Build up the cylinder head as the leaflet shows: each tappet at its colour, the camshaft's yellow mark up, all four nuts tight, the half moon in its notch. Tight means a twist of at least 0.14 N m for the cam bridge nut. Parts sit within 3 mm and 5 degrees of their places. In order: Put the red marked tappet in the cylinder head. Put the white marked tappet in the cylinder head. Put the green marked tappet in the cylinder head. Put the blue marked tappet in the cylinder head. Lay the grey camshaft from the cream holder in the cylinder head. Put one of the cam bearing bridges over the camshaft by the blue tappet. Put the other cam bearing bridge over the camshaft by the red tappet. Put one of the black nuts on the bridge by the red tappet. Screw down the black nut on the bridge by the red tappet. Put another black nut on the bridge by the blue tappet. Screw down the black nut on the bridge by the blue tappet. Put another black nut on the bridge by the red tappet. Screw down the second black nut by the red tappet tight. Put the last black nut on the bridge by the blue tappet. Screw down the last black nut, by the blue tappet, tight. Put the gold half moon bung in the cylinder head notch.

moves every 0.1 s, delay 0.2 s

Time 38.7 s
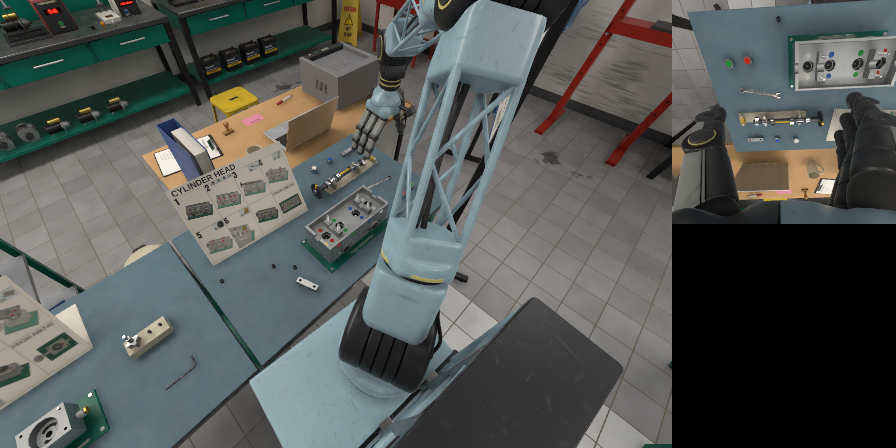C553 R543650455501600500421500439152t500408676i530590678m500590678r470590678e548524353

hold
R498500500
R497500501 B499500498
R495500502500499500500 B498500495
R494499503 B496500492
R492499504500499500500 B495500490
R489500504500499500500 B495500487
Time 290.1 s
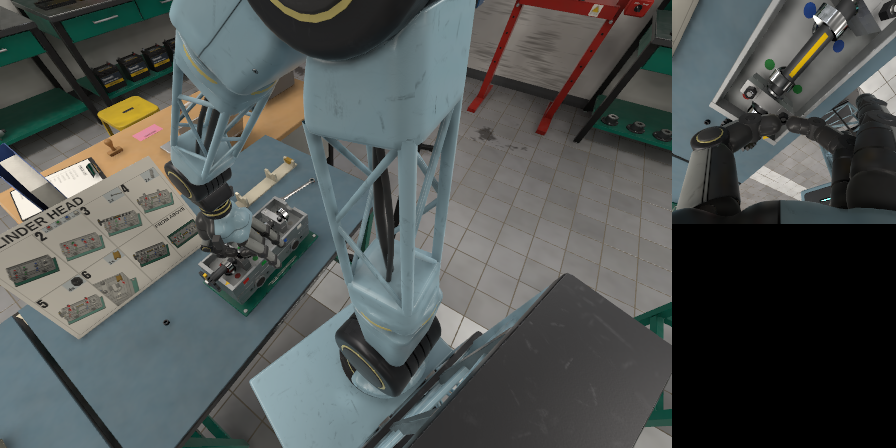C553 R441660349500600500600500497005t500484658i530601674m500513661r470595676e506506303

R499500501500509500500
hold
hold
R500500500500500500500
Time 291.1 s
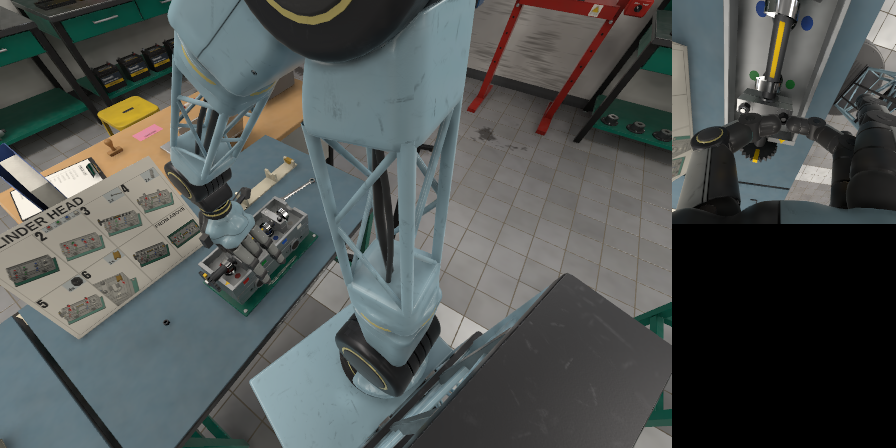C553 R441660349500600500591500460006t500484658i530601674m500513661r470595676e506506303

R499500501500467500500
R500500500500458500500t500498500m500501500
R500500500500456500500t500498500m500501500
R500500500500456501500t500497500m500502500
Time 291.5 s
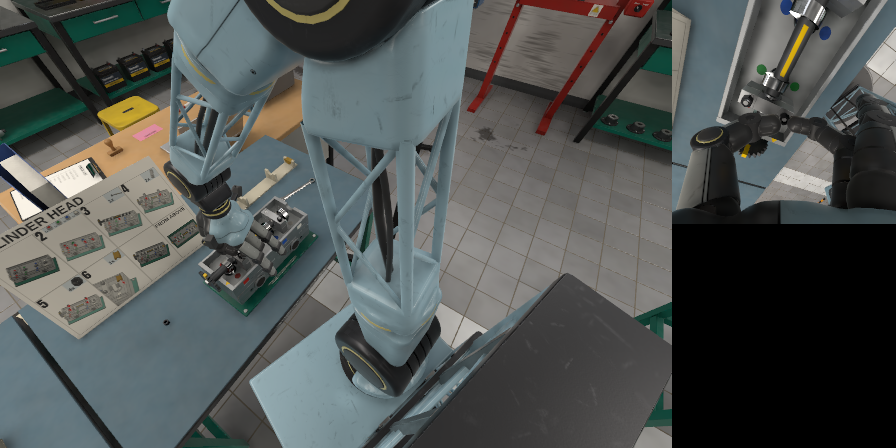C553 R441660349500600500600500497008t500483658i530601674m500515661r470595676e506506303

R500500500500457501500t500498500i500502499m500502499r500502499
R500500500500457500500i500508495r500510495
R500500500501457500500i500513492r500519489
R500500500500457500500i500513491r500520488
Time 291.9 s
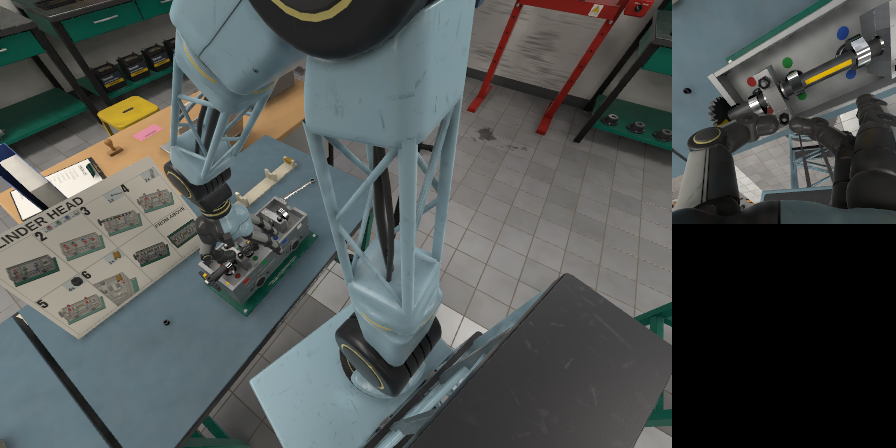C553 R441660349500600500586500550012t500481658i530602673m500516661r470596676e506506304

R501500500500457500500i500511492r500517488
R500500500500457501500i500509493r500511492
R500500500500457501500i500508493r500507494
R501500500500457500500r500504497
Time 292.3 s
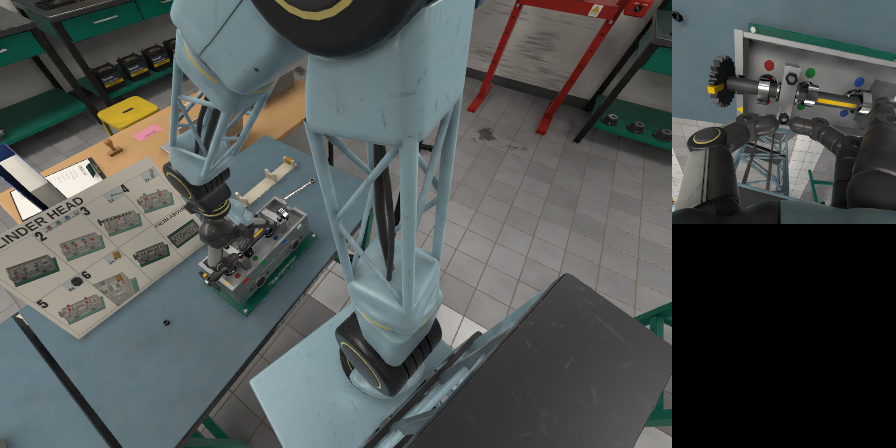C553 R441660349500600500532500595012t500481658i530619662m500517660r470620661e507506304

R501500500500457500500i500504496r500502498
R500500500500457500500i500505496r500501499
R500499500500457500500
R500500500500457500500i500503497
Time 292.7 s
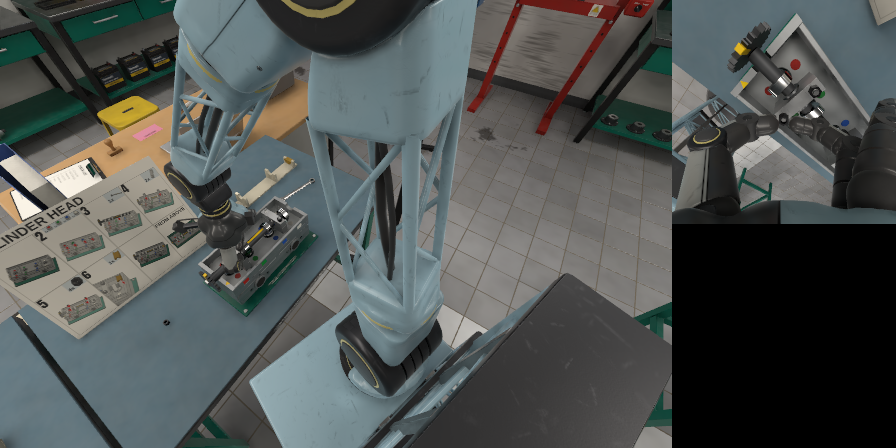C553 R441660349500600500478500598012t500481658i530621660m500517660r470624658e507506305

R500500500500457500500
R500500500500457500500
R500500500500460500500
R500500500500474500500
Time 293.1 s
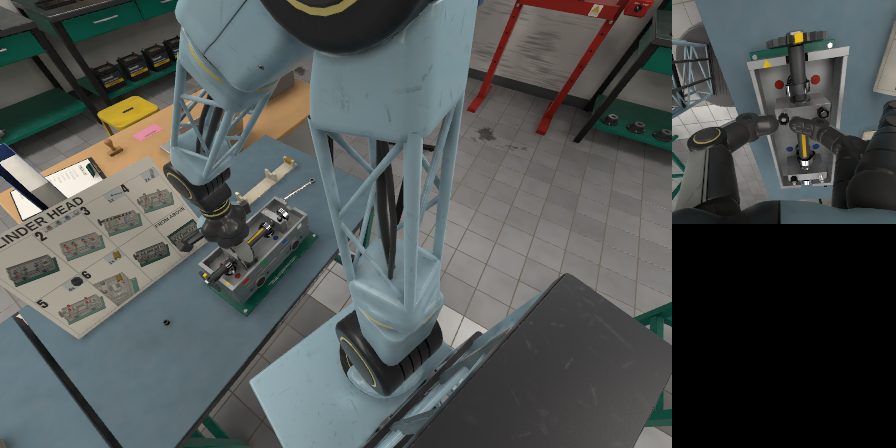C553 R441660349500600500425500566012t500481658i530625657m500517660r470624657e507506305

hold
hold
hold
Rt500504500m500496500
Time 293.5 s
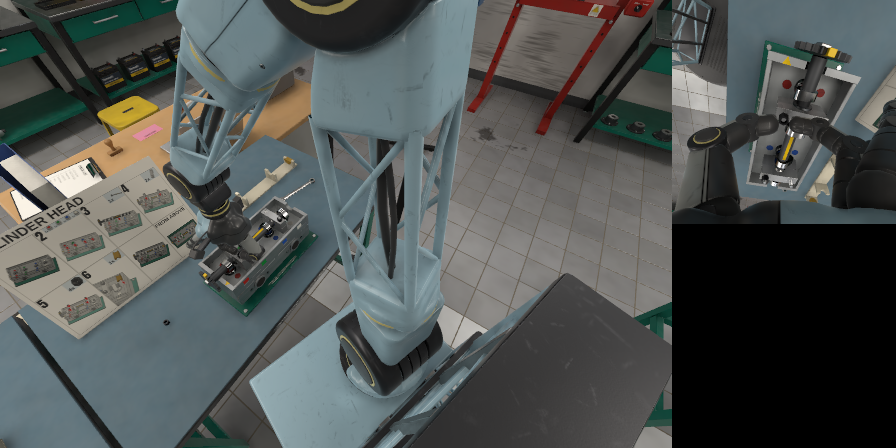C553 R441660349500600500408500540012t500481658i530625657m500517660r470624657e508506306

R501500500500501500500t500505500m500495500
R501500501500502500500t500505500m500495500
R500500501500505500500t500504500m500495500
R500501500500519500500t500500499m500497498
R500501500500534500500t500502497i500496504m500494496r500496503
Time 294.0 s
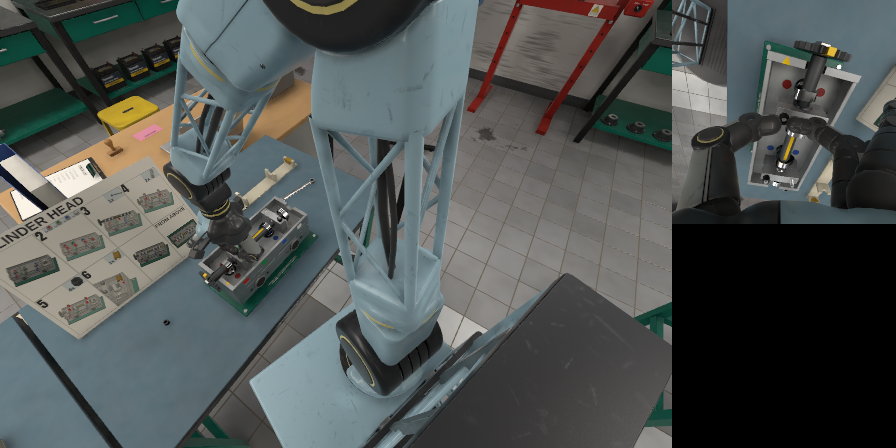C553 R441660349500600500409500542006t500485659i530625657m500514661r470624657e508506306

R500501500500542500500t500505496i500493506m500491494r500493506
R500500500500543500500i500493506r500492506
R500500500500542500500t500506497i500492506m500490495r500492506
R500500499500542500500i500492506r500492506
